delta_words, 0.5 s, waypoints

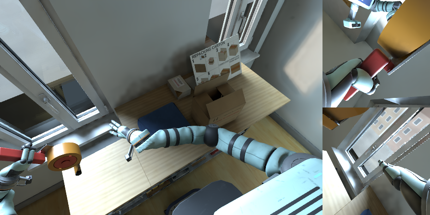R -228 710 321, -23 95 20, -72 -31 63, 24, tips 47 87 62, 23 120 82, 4 127 89. L -464 475 206, 4 -22 97, -87 48 14, 0, tips 15 -46 86, 16 -28 66, 5 -27 66. Base. Camera 983, -6 83 55, 100 7 0

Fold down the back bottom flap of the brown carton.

R right 0 open 1t500500500i500500500m500503496 L left 27 up 29 near 22 tipaway 4 ccw 3 open 1t504484481i499501497m500501497
